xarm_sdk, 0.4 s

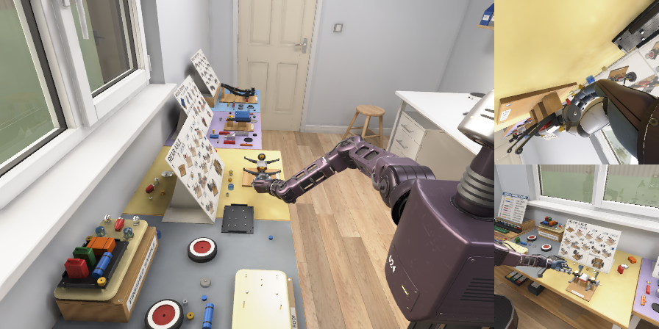R 373 -638 68, 4 -100 0, 86 3 -50, 29, tips 12 18 104, 20 59 105, 5 60 105, -8 36 47, -18 35 43. Base. Camera 410 393 734, 2 -86 -50, -100 -5 3
arm.set_servo_cartesian([373.0, -638.3, 68.4, -90.0, 59.9, -177.8])
arm.set_gripper_position(303)
arm.move_thumb(12.3, 18.3, 104.3)
arm.move_index(20.4, 59.4, 105.2)
arm.move_middle(4.8, 60.0, 104.9)
arm.move_ring(-8.3, 35.7, 47.5)
arm.move_little(-18.4, 35.4, 43.0)
base.move(0.0, 0.0, 0.0)

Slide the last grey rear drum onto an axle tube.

arm.set_servo_cartesian([372.9, -649.0, 67.7, -90.2, 59.9, -177.9])
arm.set_gripper_position(149)
arm.move_thumb(13.6, 28.7, 102.2)
arm.move_index(18.8, 53.7, 104.0)
arm.move_middle(4.8, 55.7, 103.8)
arm.move_ring(-8.3, 35.4, 47.7)
arm.move_little(-18.0, 35.0, 43.0)
